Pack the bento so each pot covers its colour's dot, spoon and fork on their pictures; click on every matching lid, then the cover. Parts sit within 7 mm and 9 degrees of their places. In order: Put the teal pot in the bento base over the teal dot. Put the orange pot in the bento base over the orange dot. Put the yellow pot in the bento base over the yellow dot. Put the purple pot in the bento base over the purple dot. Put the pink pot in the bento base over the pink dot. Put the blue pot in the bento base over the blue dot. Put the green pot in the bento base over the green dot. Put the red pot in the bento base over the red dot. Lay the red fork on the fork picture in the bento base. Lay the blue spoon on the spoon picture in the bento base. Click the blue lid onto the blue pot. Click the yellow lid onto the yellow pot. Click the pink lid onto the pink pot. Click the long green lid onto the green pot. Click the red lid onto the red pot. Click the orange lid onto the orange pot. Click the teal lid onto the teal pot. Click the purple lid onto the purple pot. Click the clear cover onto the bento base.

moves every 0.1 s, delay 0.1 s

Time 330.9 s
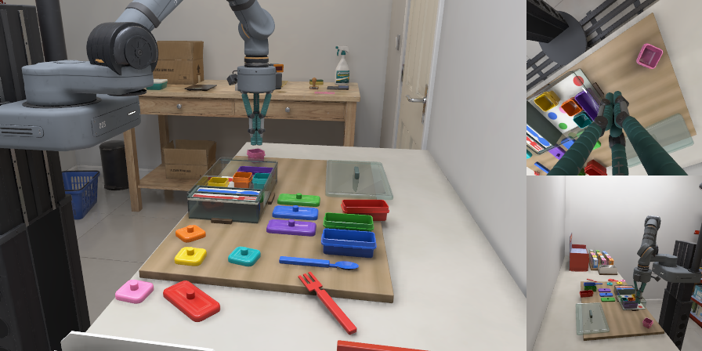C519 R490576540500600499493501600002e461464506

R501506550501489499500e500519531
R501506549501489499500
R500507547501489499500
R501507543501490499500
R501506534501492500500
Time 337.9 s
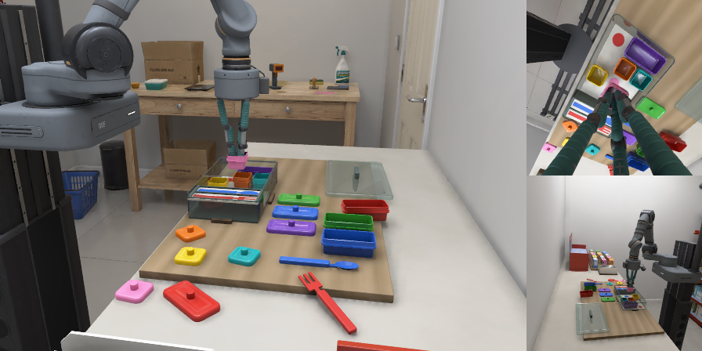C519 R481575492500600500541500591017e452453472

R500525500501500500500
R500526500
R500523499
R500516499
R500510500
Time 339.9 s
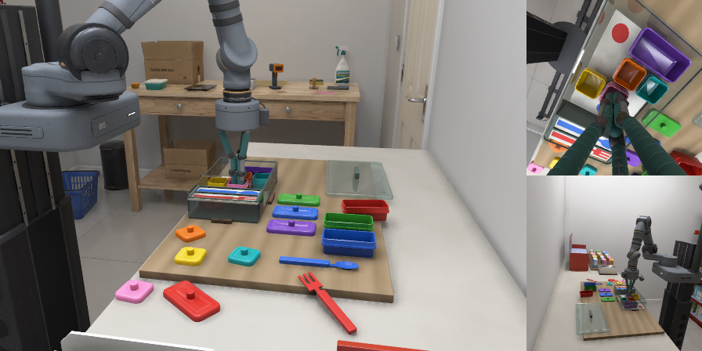C519 R481591492500600500541500591002e461464478

R501476499
R506469493500499500500
R512468484500497500500
R521476472500496501500
R528487463499496501500
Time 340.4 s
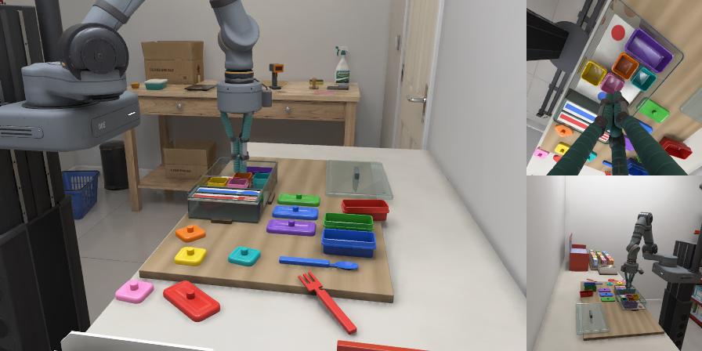C519 R484577487500600501539499592002e455455468

R531495459500496500500
R531499459500496499500
R530501459499496499500
R531502459499496499500
R531504459499496500500
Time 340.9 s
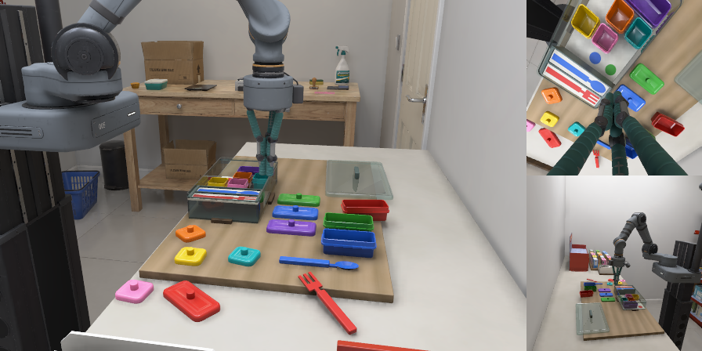C519 R501575466499600501531500595002e463459455

R531505459499496500500
R530505460500496499500
R530505460500496499500
R530506459499496499500
R531507460499495499500
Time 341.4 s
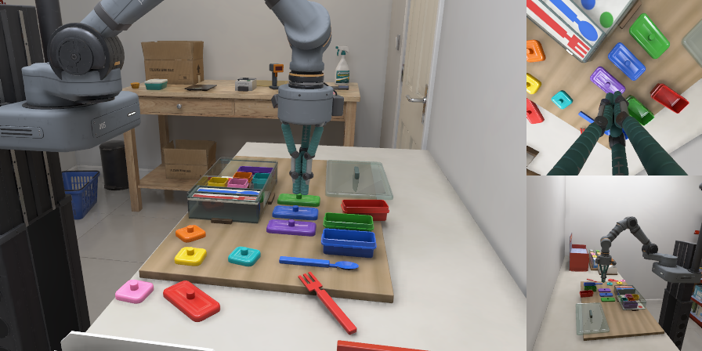C519 R516578446499600501525499597002e472467446

R530507463499496499500
R527507465499496499500
R521506472
R515504480500498499500
R509502489
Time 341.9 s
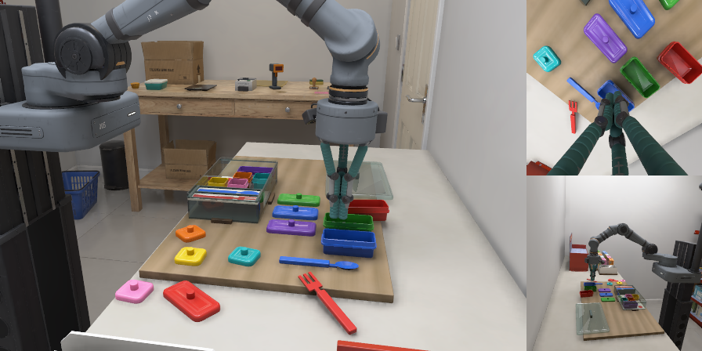C519 R532581426499600500518500598002e482481435

R505501495
R502500498
hold
hold
hold
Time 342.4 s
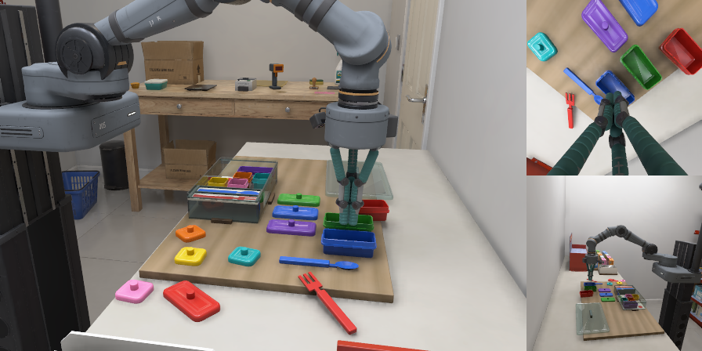C519 R534582423499600500517500599002e483482435

hold
R502507500500499500500
R503514499
R503519499
R501519500499500499500
R500515500
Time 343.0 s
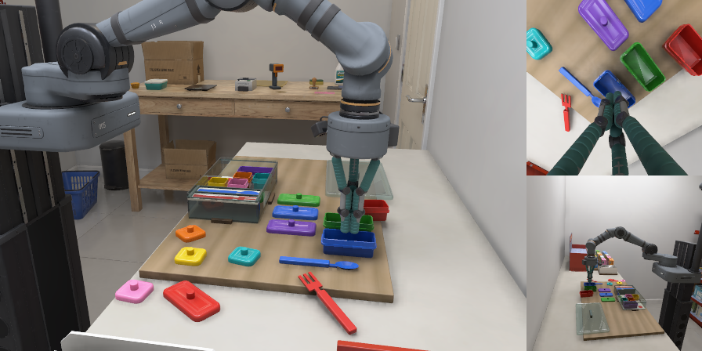C519 R535588423499600500516500599002e485487435

R499509500
R500505500
R500503500501500500517
hold
R500500500500500500500
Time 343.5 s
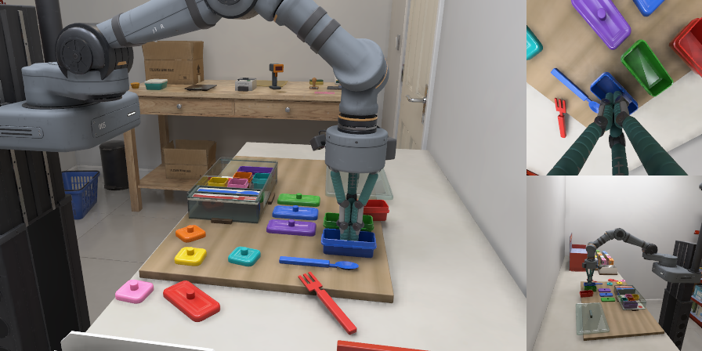C519 R535592423500600500516500599006e486488434

R500500500
hold
hold
hold
hold
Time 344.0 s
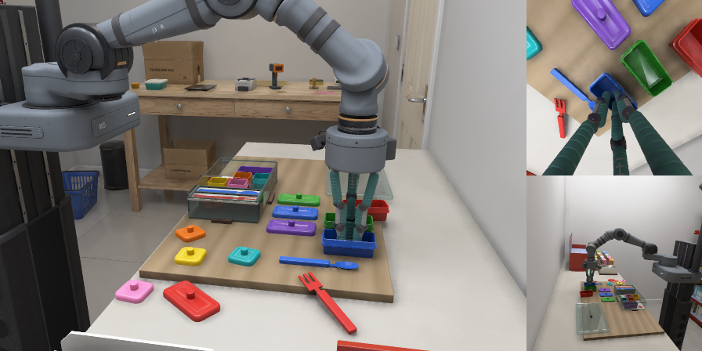C519 R535592423500600500516500599018e486488434

R499488501
R496475503
R488466512
R477466522
R469471530
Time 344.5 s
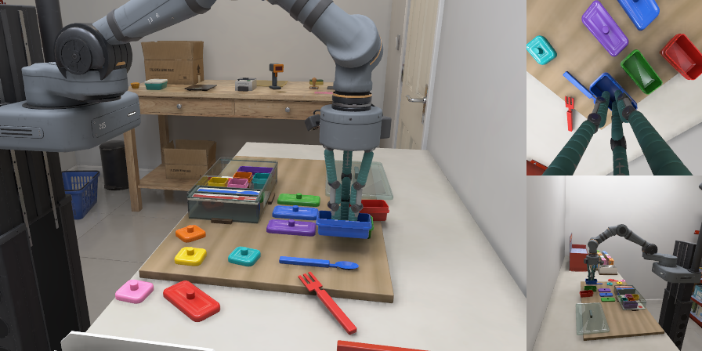C519 R530579428501600500516500599018e479476437

R464479534e471466515
R462486536e472473515
R460491537
R460495538
R460497539
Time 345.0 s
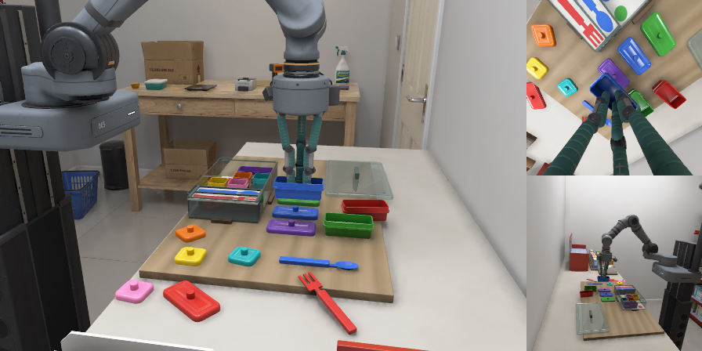C519 R511572445501600500516500599018e466462444

R460498538
R460499537
R461501538
R461502538
R462503537
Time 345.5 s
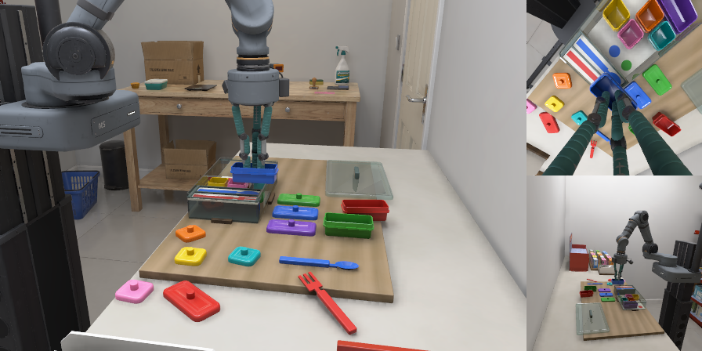C519 R487572467501600500516500599018e451452456

R464503534
R470503528
R478502520
R488501512
R494501507500500501500
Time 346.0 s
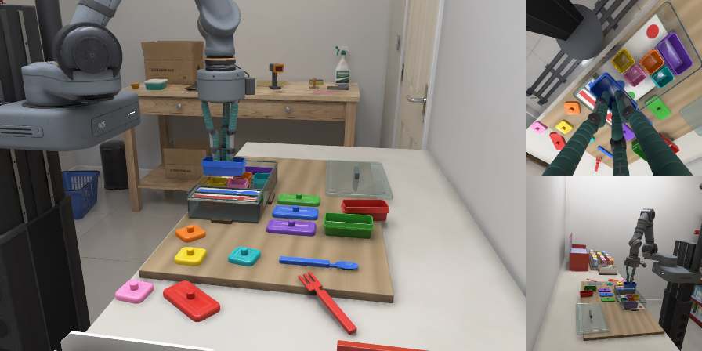C519 R473573480501600500516500599018e445449464

hold
hold
R500500500
hold
hold
hold
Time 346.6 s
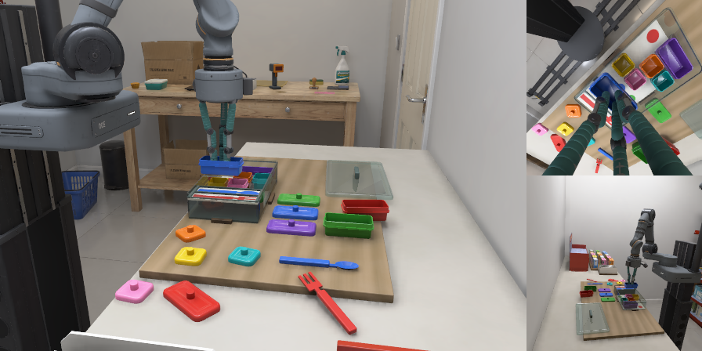C519 R472573481500600500516500599018e445450464

hold
R500508500
R501516500
R501522500
R500525500
R499526500e514518508
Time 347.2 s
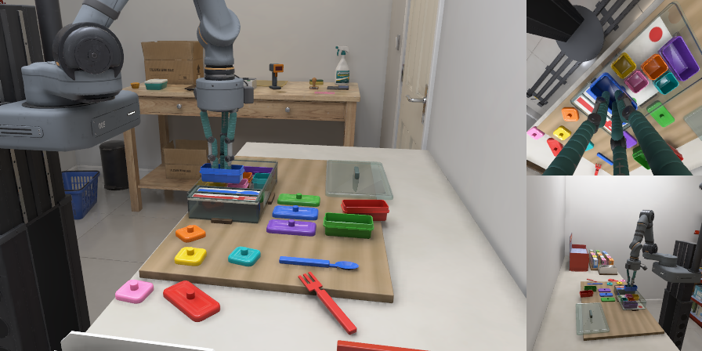C519 R472581481500600500516500599018e452455468

R500523500e513517507
R500517500
R500511500501499500500
R500506500
R500503500
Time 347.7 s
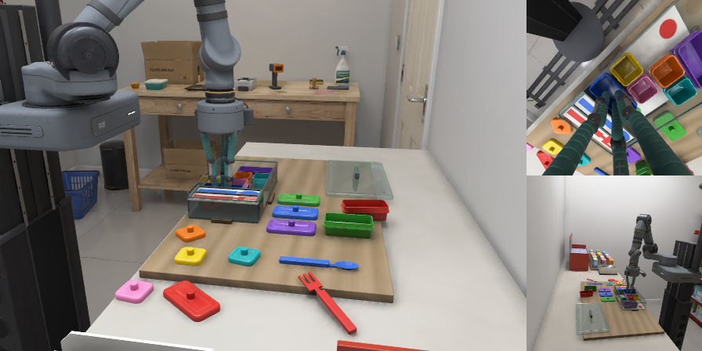C519 R472590481500600500515500599018e457461471

R500501500
hold
R500500500500500500490
R500500500500500500490
R500500500500500500491
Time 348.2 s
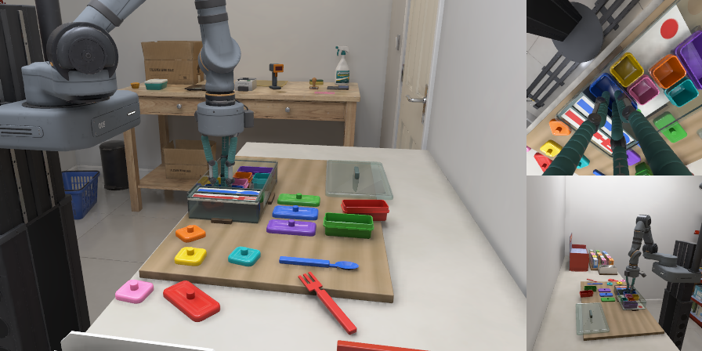C519 R472591481500600500515500599015e457461471

R500500500500500500487
hold
hold
hold
hold
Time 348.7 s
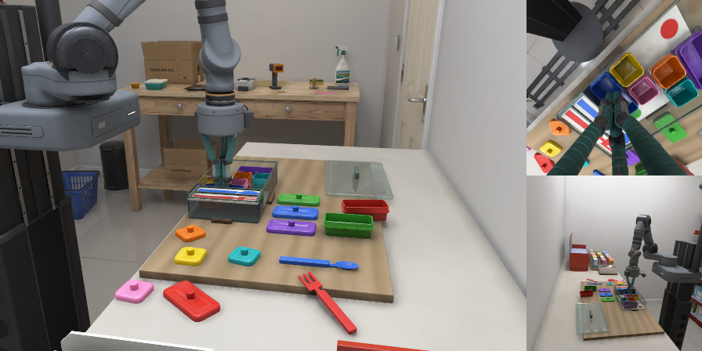C519 R472591481500600500515500599002e457461471

hold
hold
R500489500
R501476499
R508468495
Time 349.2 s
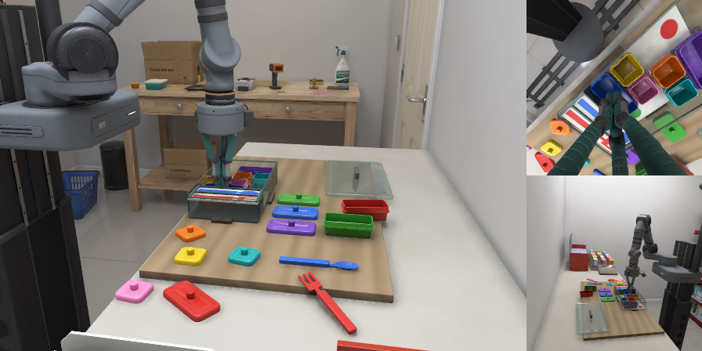C519 R472588481500600501515499599002e454457469

R517467489
R530476482
R539488476
R543496473499501500500
R544500473
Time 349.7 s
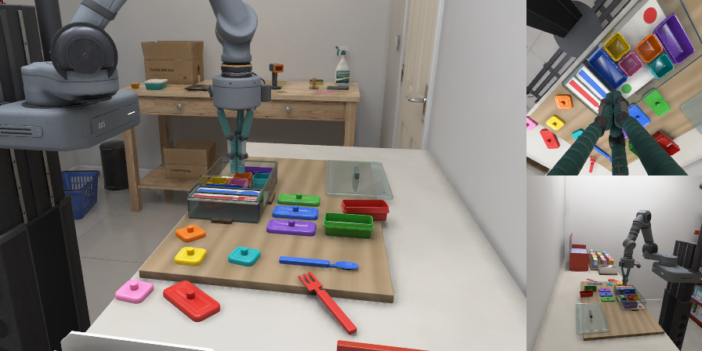C519 R486575472499600501515499599002e456455459

R544502473
R544504472
R544505473
R544506473
R543507473
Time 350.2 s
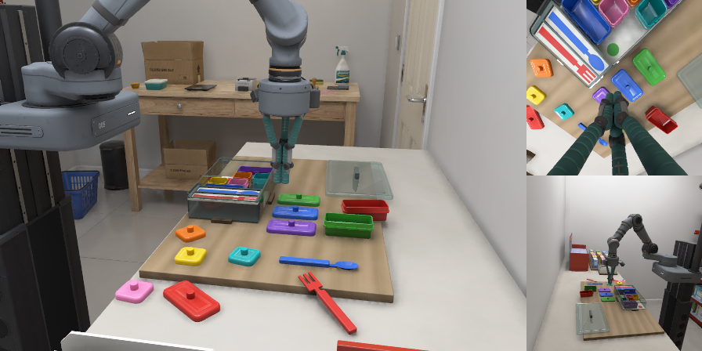C519 R508577459499600500516500599002e467462454

R543508473
R541508475
R538507476
R531506481
R522505487
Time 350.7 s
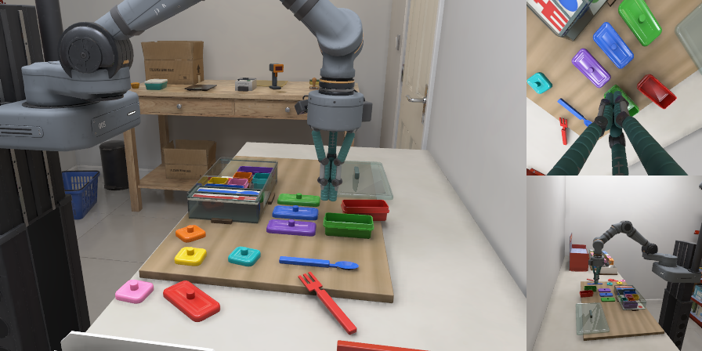C519 R530580446499600500516500599002e482475448

R513503493
R507501496500500499500
hold
hold
hold
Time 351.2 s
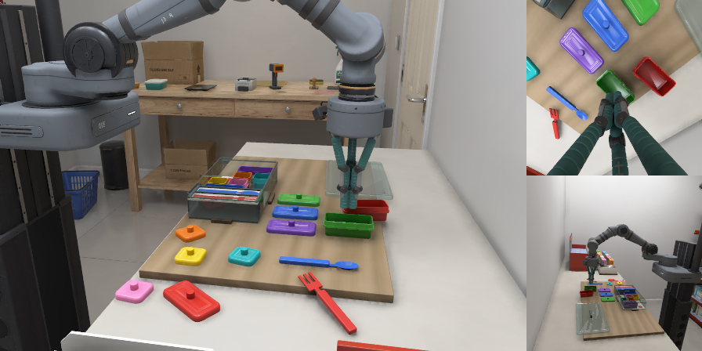C519 R537582442500600500516500599002e486481446

hold
hold
R501507500
R503514500
R503518501
R501519501
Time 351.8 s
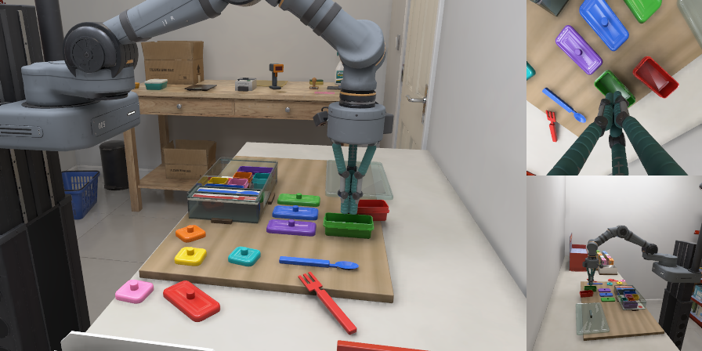C519 R538587442499600500516500599002e487484446

R499515500
R500509499
R500505500
R500503500500500500517
hold
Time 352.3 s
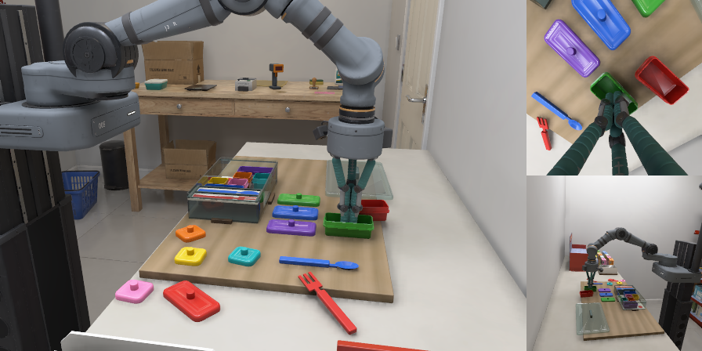C519 R538592442500600500516500599002e489487446

hold
hold
hold
hold
hold
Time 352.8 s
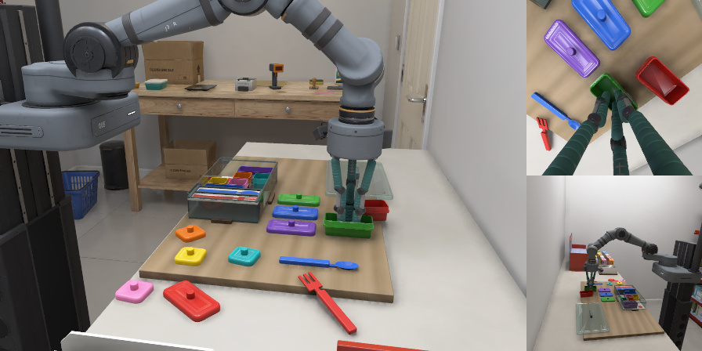C519 R538592442500600500516500599018e489487446

hold
R500491500500498500500
R499481501500494500500
R496476504500488499500
R492476508500484500500
R488478512500482500500
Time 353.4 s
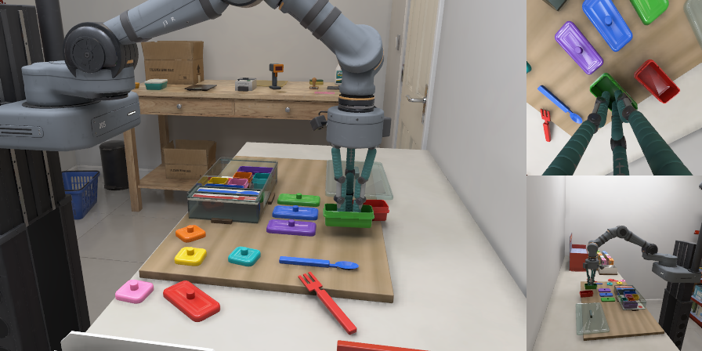C519 R537584443501600500503500600018e485480447

R485481515500481500500
R482484517500481501500e484484506
R480488519500481501500
R479491519500481501500
R480493520500481501500
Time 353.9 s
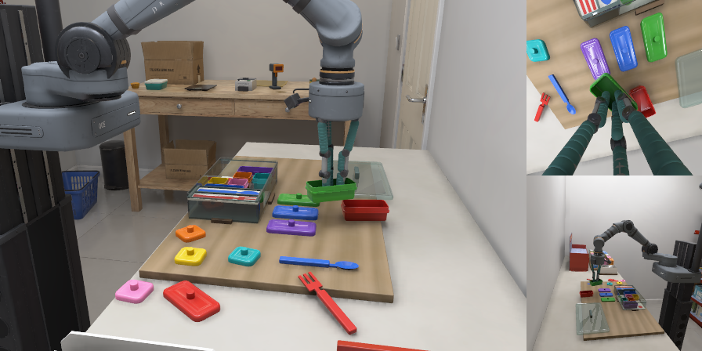C519 R527575452501600500468500595018e476470451

R479494521500481501500
R479495521501481500500
R479497520501481500500
R479498519500481501500
R479498521500481501500
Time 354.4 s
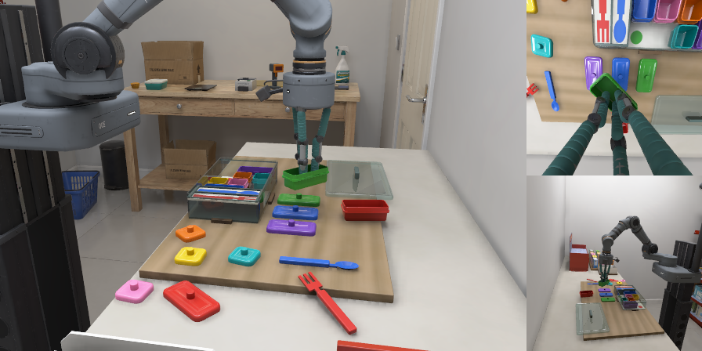C519 R517573461501600500439501579018e470464455

R479499521500481501500
R478499521500482501500
R478500520500482501500
R479501520501481500500
R479501520501481500500
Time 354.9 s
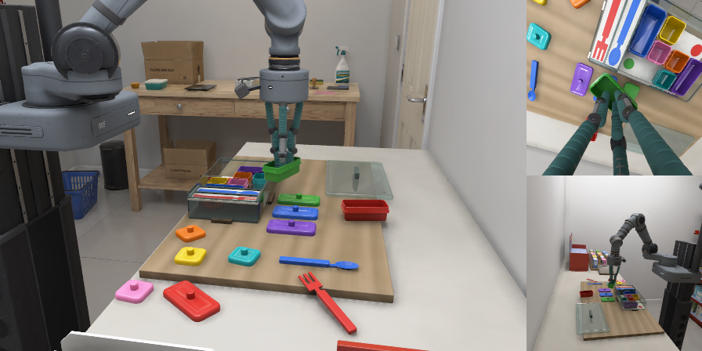C519 R504572473500600500413500549018e461458461

R479501519500482501500
R480501519500483501500
R485502516500486501500
R489501511500490501500
R493500507501494500500
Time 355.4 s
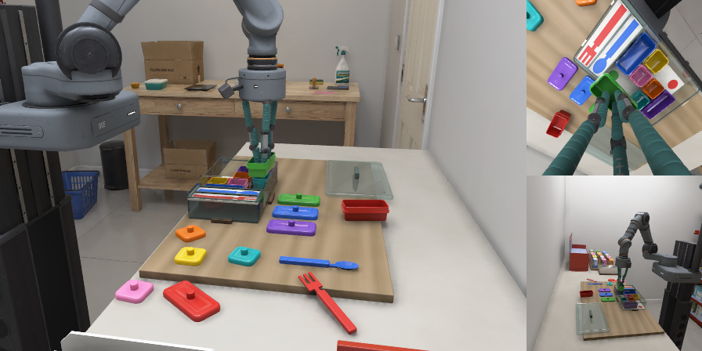C519 R494573483500600500402500521018e457456466

R496500504501497500500
hold
hold
hold
hold
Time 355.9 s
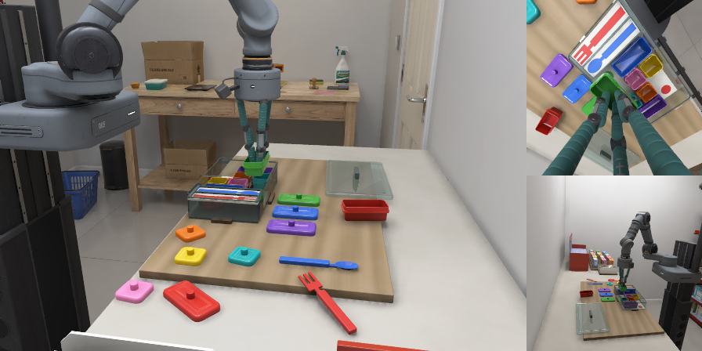C519 R492573484500600500401500516018e456456466

hold
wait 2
R499508500499499500500
R499517500
R499523500500499500500
R500526499
